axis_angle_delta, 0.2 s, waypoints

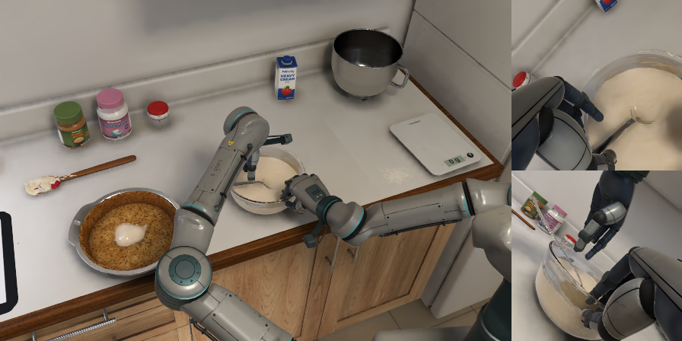R 562 201 72, 49 29 -82, 71 42 57, 4, tips 14 35 123, 21 55 121, 4 53 123, -13 57 120, -29 59 108. L 624 288 106, -15 -5 -99, -98 -10 15, 16, tips 15 -21 122, 21 -74 123, 5 -31 92, -12 -74 120, -33 -112 91. Camera -254 367 1024, 69 -7 -72, -8 -100 3

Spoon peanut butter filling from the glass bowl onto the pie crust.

right position: 0.0 0.0 -0.1; rotation: 0.94 0.14 -0.31 0.3; gripper: 1.5; thumb: 0.0 -0.8 -0.1; index: 0.0 1.0 0.2; middle: 0.0 0.9 0.0; ring: -0.1 1.1 0.0; little: 0.0 0.8 0.0
left position: -0.2 0.4 3.1; rotation: 0.22 0.84 -0.49 0.1; gripper: 1.6; thumb: 0.0 0.0 0.0; index: 0.1 0.0 0.0; middle: 0.0 0.0 0.0; ring: 0.1 0.0 0.0; little: 0.0 0.0 0.0
